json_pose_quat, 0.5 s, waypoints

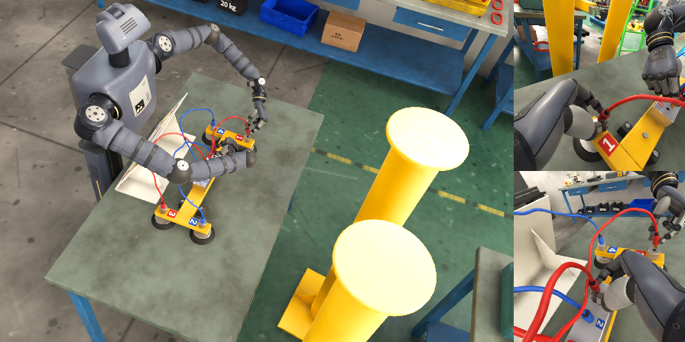R 385 114 962, -73 -11 -67, -15 99 0, 3, tips 13 34 124, 16 59 125, 7 45 63, -10 43 56, -22 42 51. L 469 300 952, -31 -68 -67, -91 41 0, 4, tips 13 -33 124, 16 -59 125, 7 -45 62, -10 -43 56, -22 -41 51. Base. Camera 862 -1107 2478, -14 61 -78, 93 35 11
{"right": {"position": [0.385, 0.114, 0.962], "rotation": [0.405, 0.070, -0.911, 0.031], "gripper": 0.003, "thumb": [0.013, 0.034, 0.124], "index": [0.016, 0.059, 0.125], "middle": [0.007, 0.045, 0.063], "ring": [-0.010, 0.043, 0.056], "little": [-0.022, 0.042, 0.051]}, "left": {"position": [0.469, 0.300, 0.952], "rotation": [0.341, 0.494, -0.768, 0.222], "gripper": 0.004, "thumb": [0.013, -0.033, 0.124], "index": [0.016, -0.059, 0.125], "middle": [0.007, -0.045, 0.062], "ring": [-0.010, -0.043, 0.056], "little": [-0.022, -0.041, 0.051]}, "base": [0.000, 0.000, 0.000]}

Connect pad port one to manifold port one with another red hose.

{"right": {"position": [0.388, 0.115, 0.952], "gripper": 0.000, "thumb": [0.016, 0.044, 0.121], "index": [0.017, 0.050, 0.122], "ring": [-0.011, 0.043, 0.056], "little": [-0.021, 0.041, 0.051]}, "left": {"position": [0.469, 0.300, 0.945], "rotation": [0.362, 0.494, -0.759, 0.223], "gripper": 0.000, "thumb": [0.015, -0.043, 0.121], "index": [0.018, -0.050, 0.122], "ring": [-0.010, -0.042, 0.056], "little": [-0.021, -0.041, 0.051]}}
